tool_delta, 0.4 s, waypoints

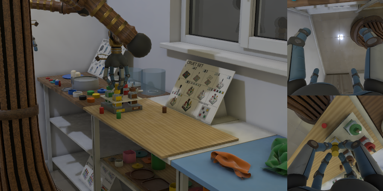R -146 537 2282, 0 100 0, 87 0 49, 36, tips 0 -28 178, 28 0 178, 0 28 178, -28 0 179. L -772 389 2687, 0 100 0, 94 0 -33, 195, tips 0 110 179, 110 0 179, 0 -110 179, -110 0 179. Base. Camera 698, 0 25 97, 100 0 0

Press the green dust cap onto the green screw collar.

R500499489500500500499t500501500i500500500m500500499r500500500 L500500500
